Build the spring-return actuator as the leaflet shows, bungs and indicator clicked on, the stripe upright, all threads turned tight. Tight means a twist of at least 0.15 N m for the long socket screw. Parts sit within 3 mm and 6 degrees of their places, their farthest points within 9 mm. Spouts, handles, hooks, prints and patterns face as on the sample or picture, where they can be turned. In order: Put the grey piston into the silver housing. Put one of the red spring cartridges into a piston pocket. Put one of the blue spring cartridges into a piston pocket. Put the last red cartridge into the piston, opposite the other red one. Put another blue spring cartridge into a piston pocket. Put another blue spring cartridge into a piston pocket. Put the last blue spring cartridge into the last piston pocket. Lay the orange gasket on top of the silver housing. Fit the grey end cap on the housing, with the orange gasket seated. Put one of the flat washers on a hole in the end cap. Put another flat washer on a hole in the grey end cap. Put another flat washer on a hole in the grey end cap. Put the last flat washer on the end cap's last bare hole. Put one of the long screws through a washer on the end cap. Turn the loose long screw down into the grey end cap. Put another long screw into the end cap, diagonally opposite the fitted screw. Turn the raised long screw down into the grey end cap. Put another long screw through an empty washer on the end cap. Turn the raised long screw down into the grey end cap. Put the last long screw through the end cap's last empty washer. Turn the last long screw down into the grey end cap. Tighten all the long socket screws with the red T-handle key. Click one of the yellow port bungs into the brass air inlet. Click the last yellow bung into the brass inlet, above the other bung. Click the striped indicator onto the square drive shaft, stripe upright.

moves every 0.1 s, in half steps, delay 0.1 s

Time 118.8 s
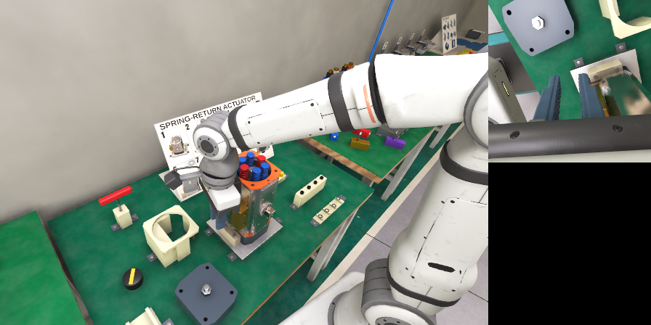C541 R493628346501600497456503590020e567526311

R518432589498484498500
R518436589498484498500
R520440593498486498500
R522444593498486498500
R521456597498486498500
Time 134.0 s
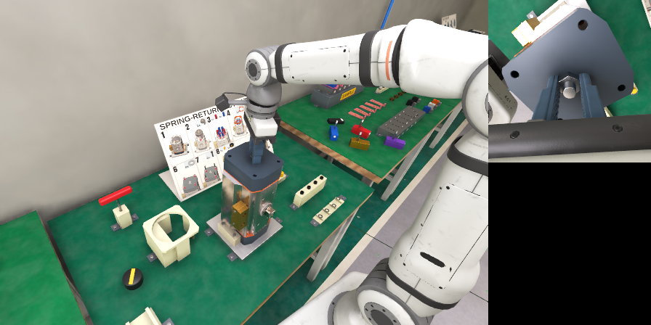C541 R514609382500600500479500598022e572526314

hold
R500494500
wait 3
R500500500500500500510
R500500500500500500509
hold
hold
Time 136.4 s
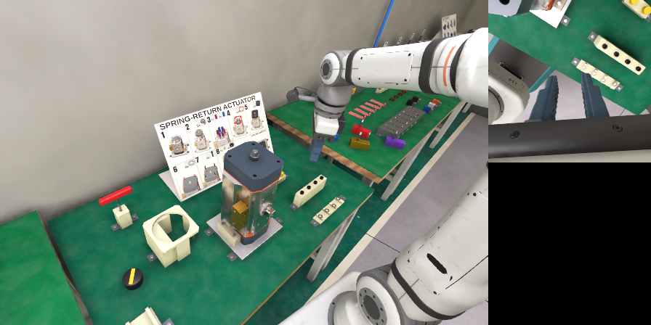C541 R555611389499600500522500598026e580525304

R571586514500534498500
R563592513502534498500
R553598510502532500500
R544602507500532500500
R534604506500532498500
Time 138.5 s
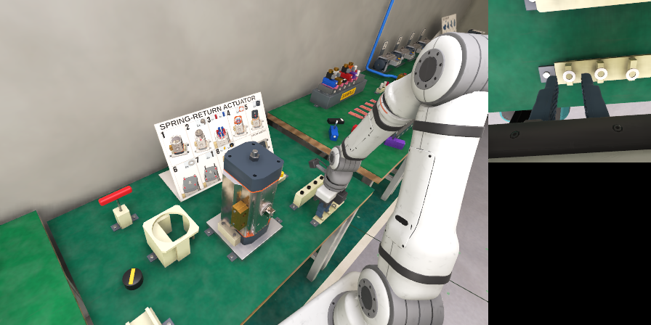C541 R578674394500600500574500567026e578534347

R500520500
hold
hold
hold
R500500500500500500483
hold
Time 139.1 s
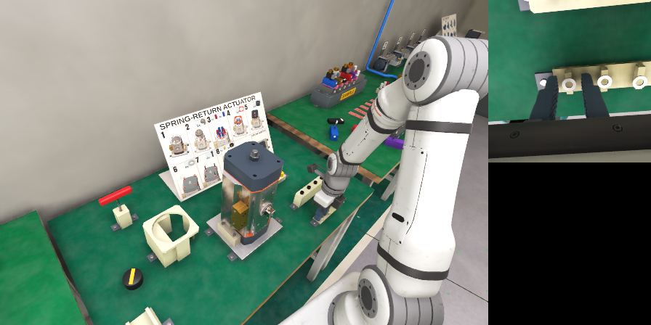C541 R578678394500600500574500567026e578537352

hold
hold
hold
hold
R500492500
R500480500
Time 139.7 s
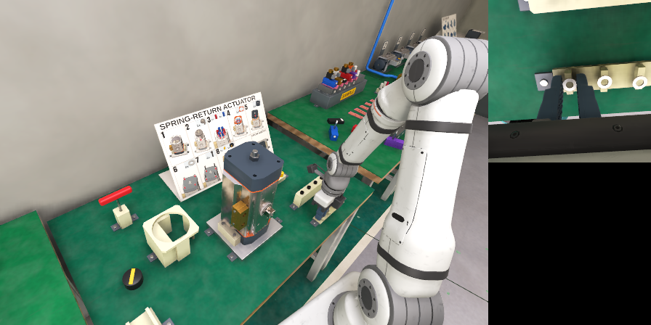C541 R578678394500600500574500567015e578537352

R500456500
R498430500
R494408497
R488396497
R482392498
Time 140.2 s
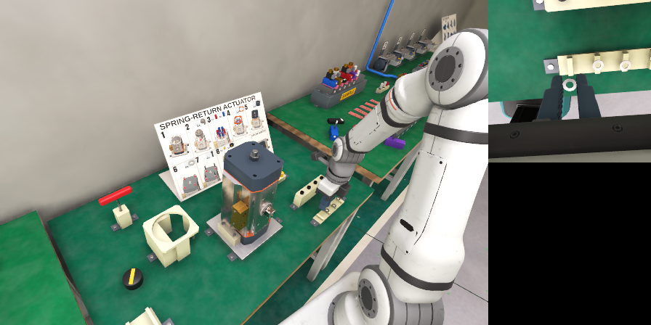C541 R577662394500600501574500567015e578531339

R474392497
R468394496
R460398494
R453402493
R444404494
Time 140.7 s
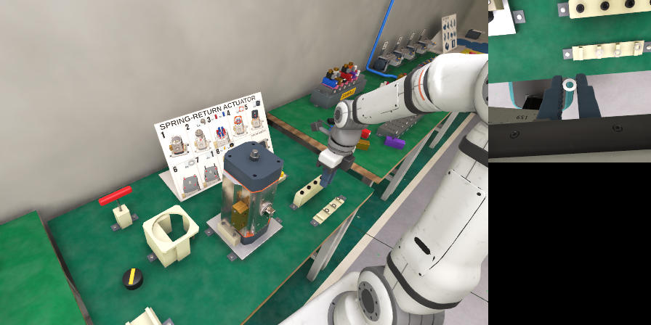C541 R569635392500600501574499567015e578526316

R436410493
R428416492
R421422489
R415428488
R411436488
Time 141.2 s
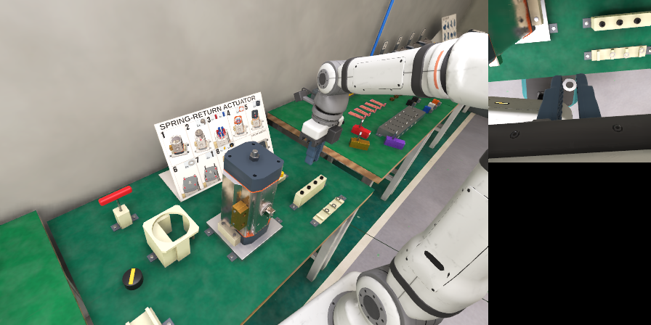C541 R551613390500600501574499567015e579525306

R407442490
R403448489
R401452489
R399458487
R397462486
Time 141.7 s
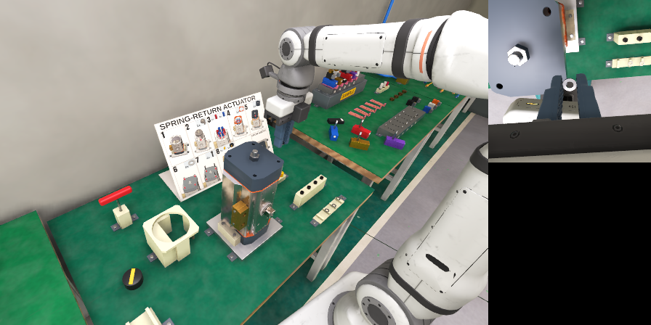C541 R527599387500600500574499567015e577525309

R393474486
R393488488
R407512490
R430536492
R458546495
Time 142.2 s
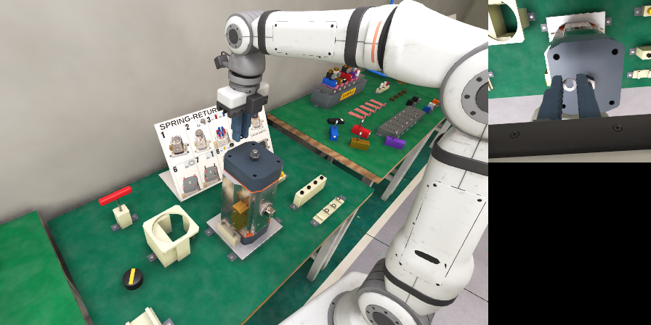C541 R504595384500600500574500567015e567527317

R482542498
R496526500
hold
hold
R500500500
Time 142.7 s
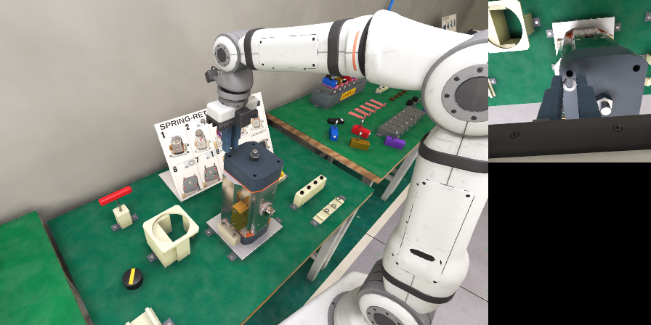C541 R498604384500600500574500567015e564527320

hold
R500506500
R500514500
R500522500
R500524500
R500522500
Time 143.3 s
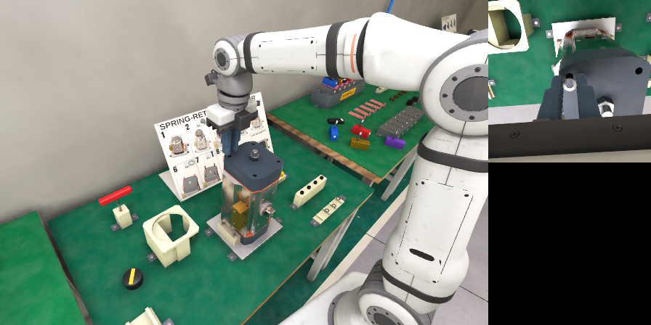C541 R498606384500600500574500567015e563528320

R500516500
R500510500
hold
R500506500
hold
hold
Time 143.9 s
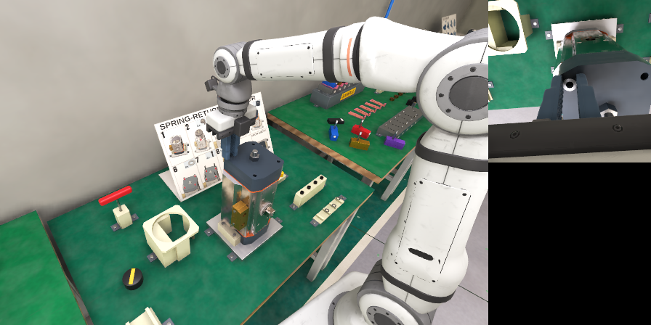C541 R498609384500600500574500567015e563528321

R500504500
R500500500500500500510
R500500500500500500507
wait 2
R500498500
R500486500
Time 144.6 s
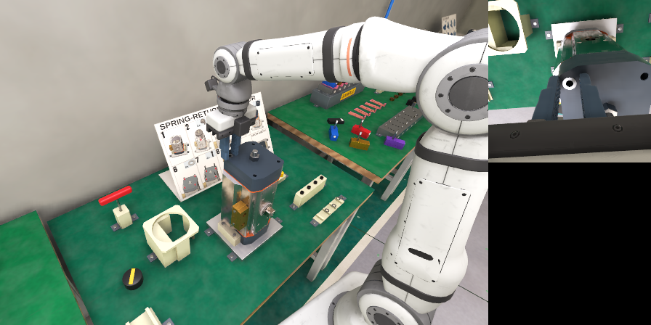C541 R498609384500600500574500567022e563528321

R504470500
R518448502
R538436506500500500504
R569446514
R595470519
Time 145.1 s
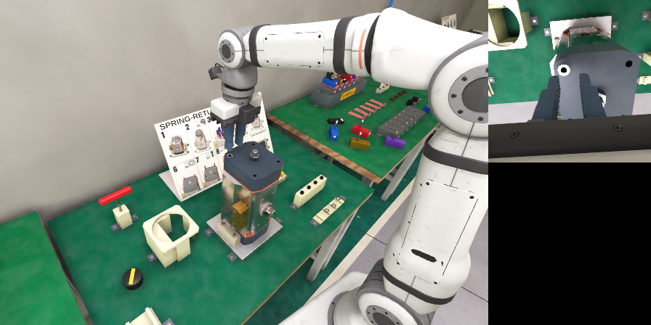C541 R501600384500600500574500567022e566527318

R610496520
R610512520
R608526522
R608532522
R608536520
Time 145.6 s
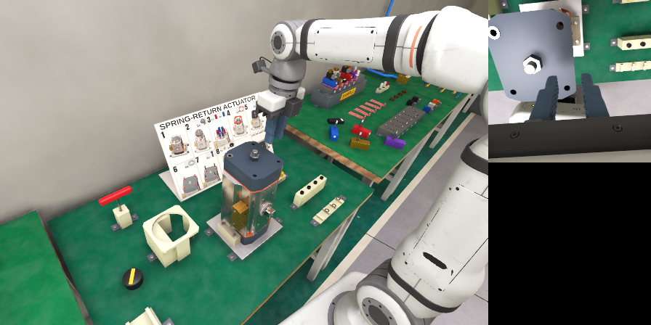C541 R525598389499600500574501567026e576525311

R606540520
R602548521
R598554521
R595562519
R591568518
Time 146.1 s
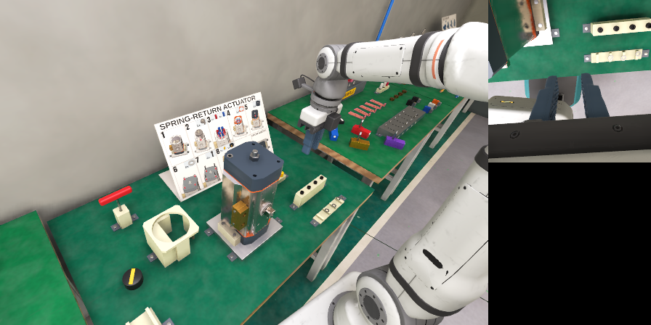C541 R554610394499600500574501567026e578525308

R585576517
R577584517
R567592514
R559598513
R549604510
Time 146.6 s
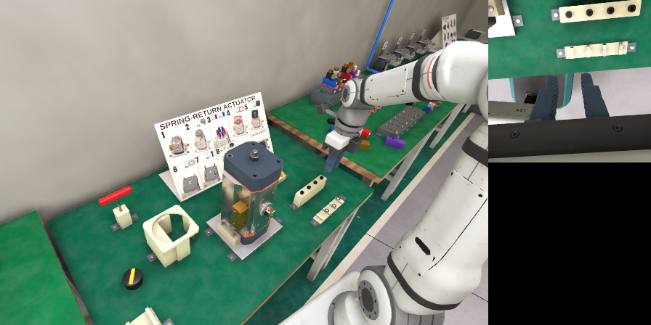C541 R574629398499600500574500567026e579526317

R541606509
R532608506
R524608505
R514598504
R508582503
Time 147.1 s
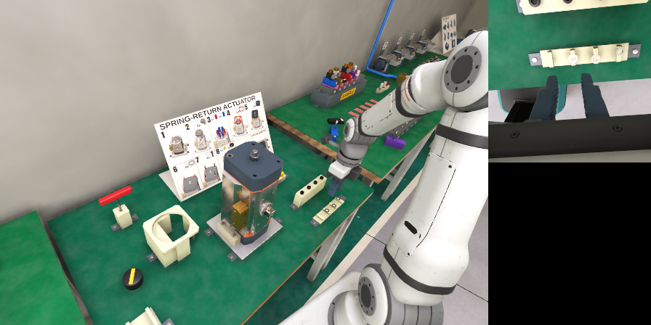C541 R584654400500600500574500567026e581530336

R504558500
R502538500
R500518500
hold
hold
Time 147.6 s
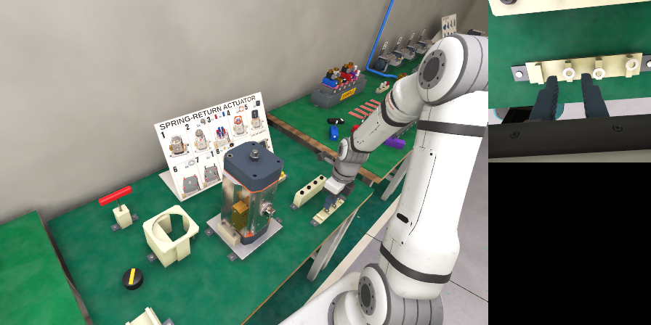C541 R585671401500600500574500567026e582535348

hold
R500506500
R500516500
R500528500
R500532500
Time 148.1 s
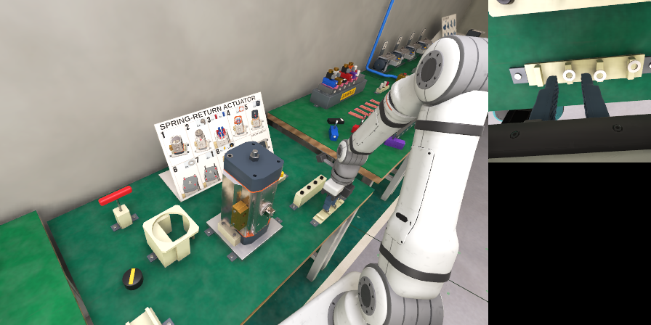C541 R585672401500600500574500567026e582536350

R500528500
R500520500
hold
hold
hold
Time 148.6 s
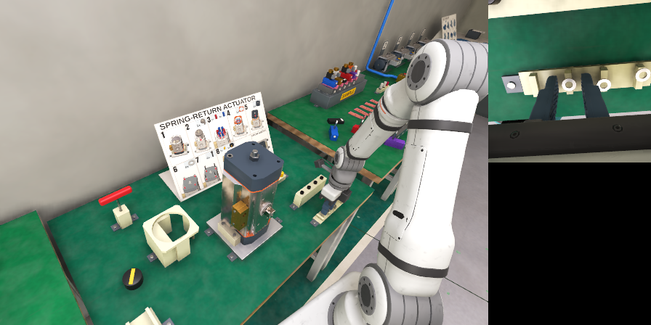C541 R585678401500600500574500567026e582538355

R500500498500500500483
hold
hold
hold
hold
hold
